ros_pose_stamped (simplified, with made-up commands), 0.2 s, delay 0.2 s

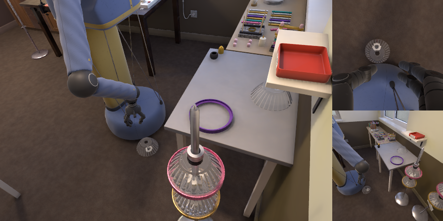R 257 -266 341, -8 -8 -99, -73 -68 11, 50, tips 0 -37 177, 15 36 178, -15 35 178. Base. Camera 1082 -972 1500, -42 56 -71, 85 51 -10
pose: {position: {x: 0.2573, y: -0.2661, z: 0.3406}, orientation: {x: 0.916, y: -0.397, z: -0.019, w: 0.052}}
gripper: {position: 0.0497}
thumb: {thumb_x: 0.0000, thumb_y: -0.0367, thumb_z: 0.1765}
index: {index_x: 0.0152, index_y: 0.0358, index_z: 0.1779}
middle: {middle_x: -0.0152, middle_y: 0.0353, middle_z: 0.1782}
base: {forward: 0.0000, left: 0.0000, turn_left: 0.000}

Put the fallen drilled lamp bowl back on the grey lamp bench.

pose: {position: {x: 0.2577, y: -0.2660, z: 0.2934}, orientation: {x: 0.916, y: -0.397, z: -0.019, w: 0.052}}
gripper: {position: 0.0498}
index: {index_x: 0.0152, index_y: 0.0358, index_z: 0.1778}
middle: {middle_x: -0.0152, middle_y: 0.0356, middle_z: 0.1781}
